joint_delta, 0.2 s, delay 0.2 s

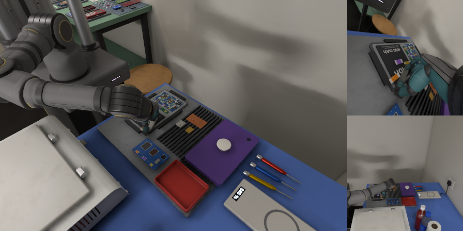R joints 58 91 87 93 -55 79 -80, 452 41 17, 0 0 -100, -34 94 0, 23, tips 13 14 91, 13 63 91, 6 36 57. Torso joints 468. Base. Camera 807 -229 501, -48 51 -71, 75 67 -3

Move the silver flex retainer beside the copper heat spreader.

R492485513494512494529485t501504499i501495499m500500500 B500500500
